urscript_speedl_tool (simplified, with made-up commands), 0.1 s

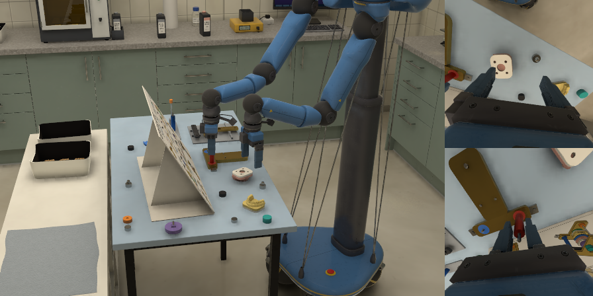R -42 992 2102, 0 100 0, -2 0 -100, 29. L 111 959 1950, 0 100 0, 43 0 -90, 94. Base. Camera 1065, 0 42 91, 100 0 0

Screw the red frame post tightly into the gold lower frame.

right: speedl(in_tool([0.000, -0.004, 0.001, 0.01, -0.01, -2.24]), a=5)
right: rq_move(176)
left: speedl(in_tool([0.000, 0.000, 0.000, 0.00, 0.00, 0.00]), a=5)
left: rq_move(0)
set_base([0.000, 0.000, 0.00])
